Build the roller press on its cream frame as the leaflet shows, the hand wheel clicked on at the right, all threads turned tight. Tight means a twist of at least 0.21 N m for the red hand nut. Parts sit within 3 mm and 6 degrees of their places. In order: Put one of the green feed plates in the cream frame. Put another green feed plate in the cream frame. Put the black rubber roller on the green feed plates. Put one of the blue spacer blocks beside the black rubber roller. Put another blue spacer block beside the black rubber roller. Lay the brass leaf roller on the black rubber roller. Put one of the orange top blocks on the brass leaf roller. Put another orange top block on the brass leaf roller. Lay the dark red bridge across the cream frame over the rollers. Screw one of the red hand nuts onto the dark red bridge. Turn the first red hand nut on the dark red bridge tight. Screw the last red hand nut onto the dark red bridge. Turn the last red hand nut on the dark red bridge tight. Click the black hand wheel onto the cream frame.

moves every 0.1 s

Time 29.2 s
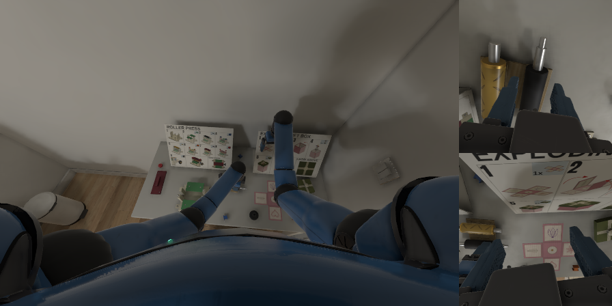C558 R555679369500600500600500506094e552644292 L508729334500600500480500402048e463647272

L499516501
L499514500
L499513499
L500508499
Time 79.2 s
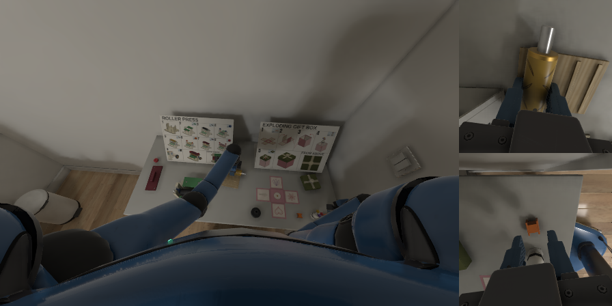C558 R627708287500600500509500400034e555654252 L503717353500600500476500403035e465641285

L500500500501500500490
L500500500501500500490
L500500500500500500500
hold
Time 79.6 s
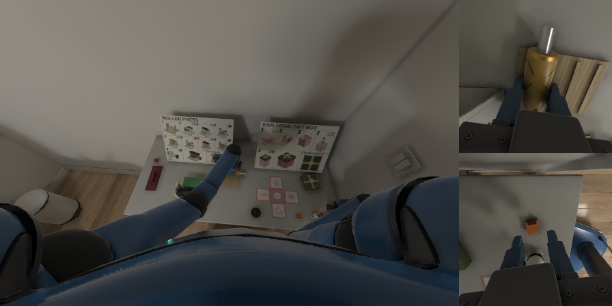C558 R627708287500600500509500400034e555654252 L503717353500600500476500403035e465642284

hold
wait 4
L500491500
L499480499
L494467497
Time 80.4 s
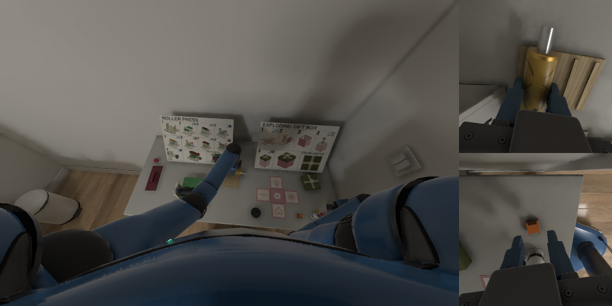C558 R627708287500600500509500400034e555654252 L502713352500600500476500403035e464642283

L486458492500499500500
L475461485500498500500
L467469480500497500500
L461476477500497500500
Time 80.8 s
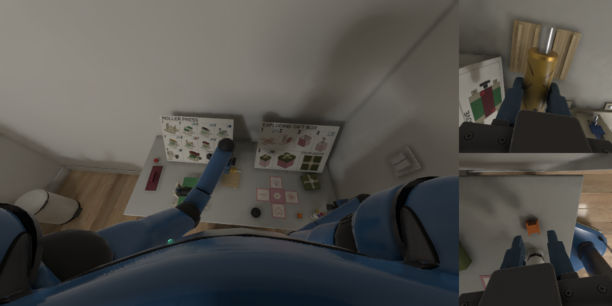C558 R627708287500600500509500400034e555654252 L492698347500600501479501402035e457647275

L460480476500497500500
L460482476499497500500
L459481476500497500500
L459481476503497500500
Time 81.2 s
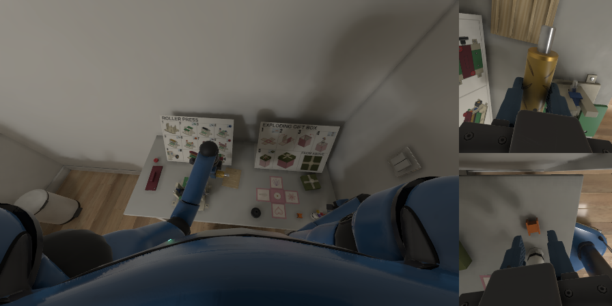C558 R627708287500600500509500400034e555654252 L475690336501600501483501401035e449652263

L460481476505497499500
L460481477507497499500
L459482478507496500500
L460488478505496500500
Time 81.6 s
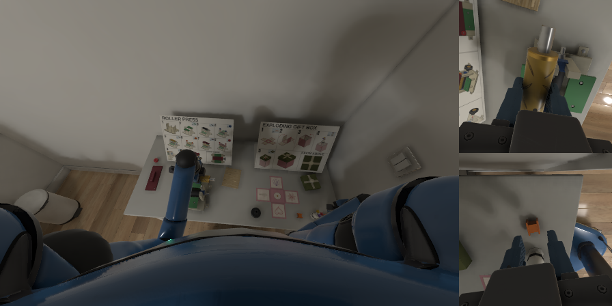C558 R627708287500600500509500400034e556654252 L457682326502599510488511401035e443654247

L463496478502497501500
L471512482496498502500
L482525487490499501500
L491525493491499501500
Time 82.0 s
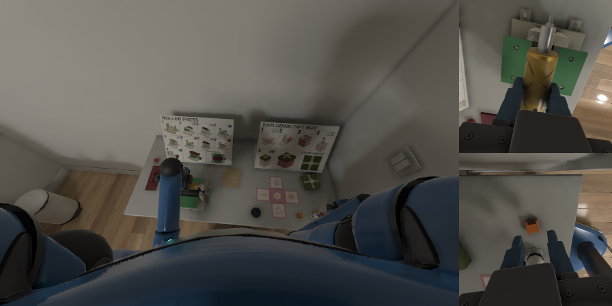C558 R627708287500600500509500400034e556654253 L444687319501600505491505401035e443654240

L497518498495500501500
L500508499498500500500
L500501499
hold
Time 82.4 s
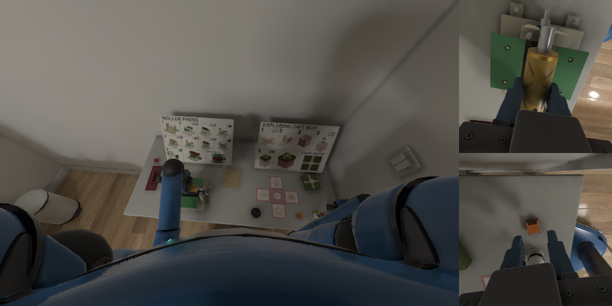C558 R627708287500600500509500400034e555654252 L443693318500600500491500400035e442654240

hold
hold
L500500500
L501502499
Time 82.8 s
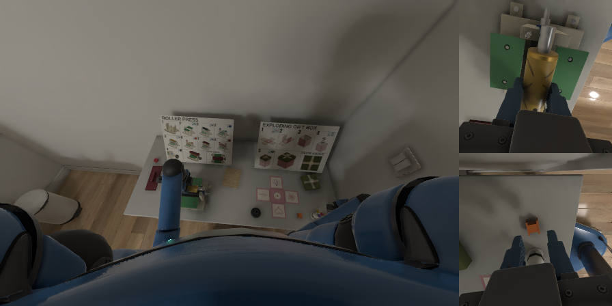C558 R627708287500600500509500400034e555654252 L443693318500600500492500400035e443654240

L501503499
L500503499500501501500
L500503499
L500503500500500500500
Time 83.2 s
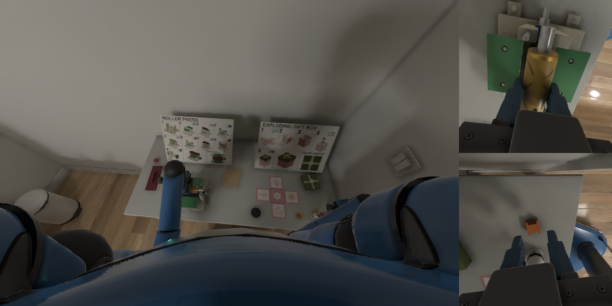C558 R627708287500600500509500400034e555654252 L444696318500600500491500400035e442654239

L500504500
L500504500
L500503499
L500503499
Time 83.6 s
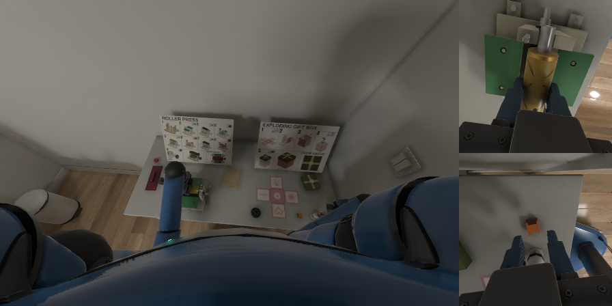C558 R627708287500600500509500400034e555654252 L443698318500600500491500400035e442654239

L500503499
L500503499
L500503499
L500503499
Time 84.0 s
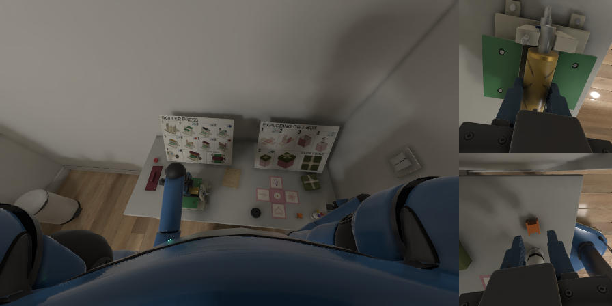C558 R627708287500600500509500400034e555654252 L443701318500600500491500400035e442654238

L500503499
L500503499
L500503499
L501503499
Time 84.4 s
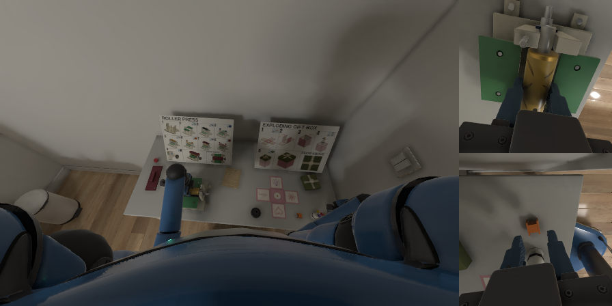C558 R627708287500600500509500400034e555654252 L443703318500600500491500400035e442654238

hold
L500498499
hold
hold
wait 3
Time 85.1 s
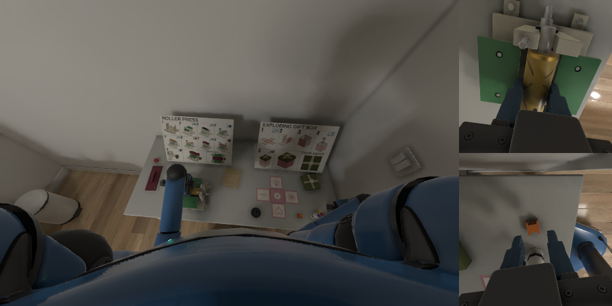C558 R627708287500600500509500400034e555654252 L443703318500600500491500400035e442654238

R500507501
R501515502
R501517502
R500517501
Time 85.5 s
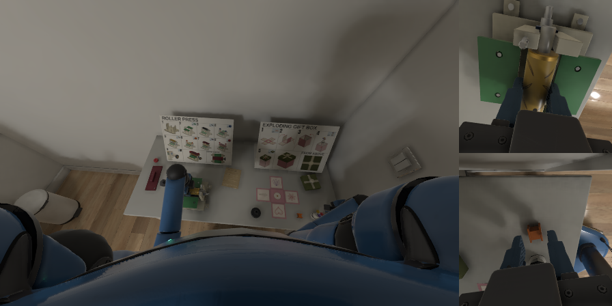C558 R627714288500600500509500400034e556654252 L443703318500600500491500400035e442654238

R500515500
R500512500
R500507500
hold
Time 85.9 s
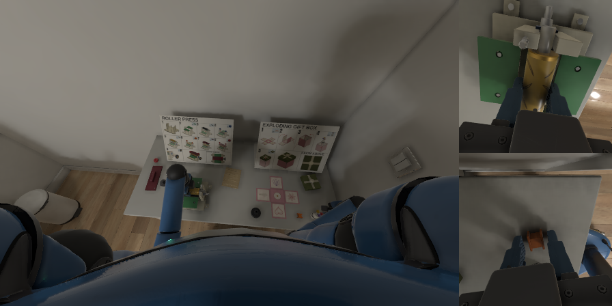C558 R627719288500600500509500400034e556654253 L443703318500600500491500400035e442654238

hold
R500499499500500499466 L500500499500500500511
hold
R500500499500500500500
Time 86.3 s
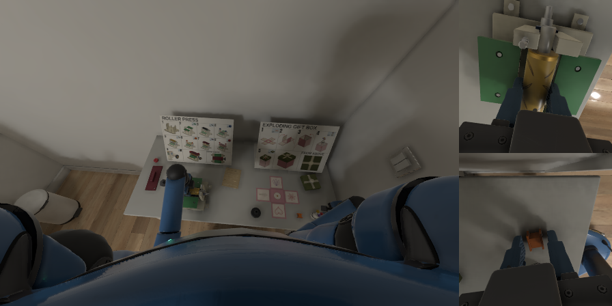C558 R627719288500600500509500400031e556654253 L443703318500600500491500400041e442654238

R500500500
hold
hold
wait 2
R500492500 L500492500
